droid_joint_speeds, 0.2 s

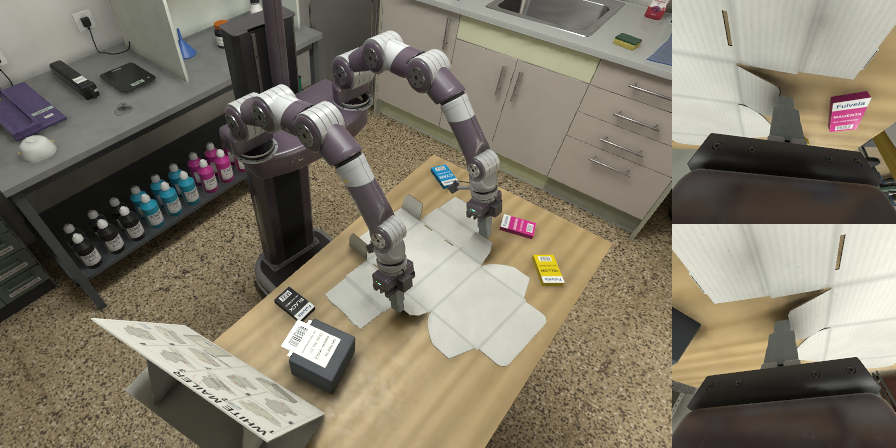R joints -2 57 10 69 -6 28 7, 632 -175 50, 29 -4 -96, -1 100 -4, 0. L joints -1 51 23 61 -6 30 7, 628 188 50, 28 4 -96, -2 100 4, 0. Torso joints 745. Base. Camera 977 -658 993, -51 43 -74, 65 76 -1

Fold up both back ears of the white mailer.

[0.00, -0.01, -0.01, 0.00, 0.01, 0.02, -0.01, 1.00, 0.00, 0.00, -0.01, -0.01, 0.00, 0.03, 0.00, 1.00, 0.000, 0.000, 0.000, 0.00]
